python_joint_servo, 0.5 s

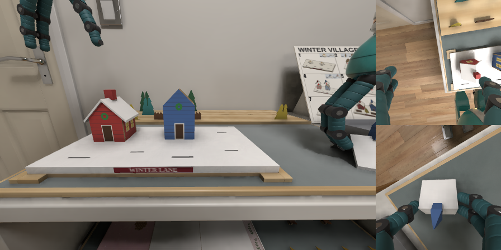R joints 107 80 -70 128 96 -92 -3, 410 -224 46, -3 -9 -100, 24 97 -10, 58, tips 0 -38 146, 12 37 147, -12 37 147. L joints 129 98 -72 114 -65 104 -41, 423 320 211, 0 0 -100, 0 -100 0, 126, tips 0 75 145, 12 -74 147, -12 -74 147. Torso joints 355. Base. Head 11 17. Camera 183 19 122, 94 19 -29, 20 -98 0
right.servo_j([1.867, 1.390, -1.226, 2.233, 1.683, -1.608, -0.049])
right.gripper.move(0.058)
right.move_thumb(0.000, -0.038, 0.146)
right.move_index(0.012, 0.037, 0.147)
right.move_middle(-0.012, 0.037, 0.147)
left.servo_j([2.246, 1.708, -1.260, 1.986, -1.133, 1.821, -0.724])
left.gripper.move(0.126)
left.move_thumb(0.000, 0.075, 0.145)
left.move_index(0.012, -0.074, 0.147)
left.move_middle(-0.012, -0.074, 0.147)
torso.move(0.355)
base.move(0.000, 0.000, 0.000)
head.move(0.200, 0.299)

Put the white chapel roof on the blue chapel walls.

right.servo_j([2.024, 1.257, -1.226, 2.157, 1.812, -1.681, 0.218])
right.gripper.move(0.040)
right.move_thumb(0.000, -0.025, 0.144)
right.move_index(0.012, 0.029, 0.146)
right.move_middle(-0.012, 0.028, 0.146)
left.servo_j([2.250, 1.708, -1.258, 1.982, -1.131, 1.825, -0.726])
torso.move(0.354)
